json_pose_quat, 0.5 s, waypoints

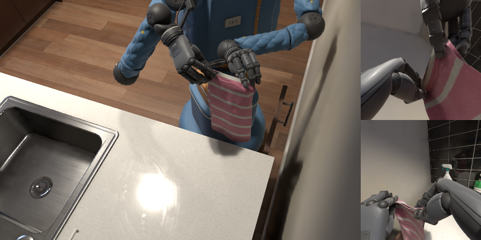R 459 -299 1181, 46 57 -68, 86 -47 19, 0, tips 15 35 124, 24 49 124, 6 48 125, -13 48 120. L 528 -219 1174, 98 -14 -17, -16 6 -99, 0, tips 15 -36 125, 24 -50 125, 6 -51 125, -13 -48 121. Camera 990 -549 1817, -55 15 -82, 38 92 -8
{"right": {"position": [0.459, -0.299, 1.181], "rotation": [0.125, -0.768, -0.500, -0.379], "gripper": 0.000, "thumb": [0.015, 0.035, 0.124], "index": [0.024, 0.049, 0.124], "middle": [0.006, 0.048, 0.125], "ring": [-0.013, 0.048, 0.120]}, "left": {"position": [0.528, -0.219, 1.174], "rotation": [0.434, -0.489, 0.586, -0.478], "gripper": 0.000, "thumb": [0.015, -0.036, 0.125], "index": [0.024, -0.050, 0.125], "middle": [0.006, -0.051, 0.125], "ring": [-0.013, -0.048, 0.121]}}

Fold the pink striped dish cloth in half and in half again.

{"right": {"position": [0.470, -0.308, 1.181], "rotation": [0.120, -0.760, -0.510, -0.386], "thumb": [0.018, 0.051, 0.120], "index": [0.023, 0.042, 0.122], "middle": [0.006, 0.044, 0.123], "ring": [-0.013, 0.047, 0.120]}, "left": {"position": [0.539, -0.226, 1.174], "rotation": [0.429, -0.493, 0.596, -0.467], "thumb": [0.018, -0.052, 0.120], "index": [0.023, -0.041, 0.121], "middle": [0.006, -0.048, 0.123], "ring": [-0.013, -0.047, 0.120]}}
